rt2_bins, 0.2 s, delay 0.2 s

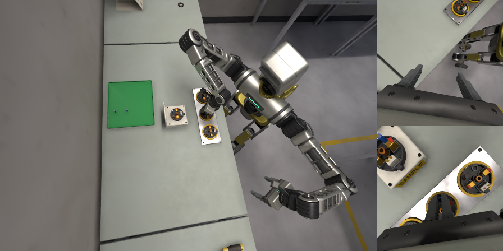R 283 -166 49, 15 -27 -95, -87 -49 0, 9. L 379 306 177, 0 -42 -91, -100 -1 0, 84. Base. Camera 700 60 953, -29 -21 -93, -77 63 10

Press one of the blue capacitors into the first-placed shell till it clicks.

0 128 128 128 128 128 128 255 128 128 128 128 128 128 61 128 128 128
